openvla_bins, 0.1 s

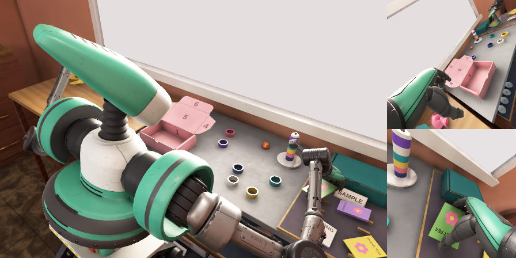R 443 207 995, -1 82 57, 88 -27 40, 89, tips 15 -9 124, 21 97 125, 4 94 125, -13 95 122, -28 93 108. L -310 -147 1190, 25 76 60, -93 36 -7, 55, tips 15 1 125, 15 -94 126, 6 -44 75, -10 -40 66, -22 -39 59. Base. Camera 1590, 0 -83 -56

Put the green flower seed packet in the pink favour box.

118 110 124 128 120 123 198 128 128 128 128 128 128 128 128 128 128 128 128 128 128 128 128 128 128 128 128 128 146 128 128 128 128 128 128 128 128 128 128 128 128 128 128 128 128 128 128
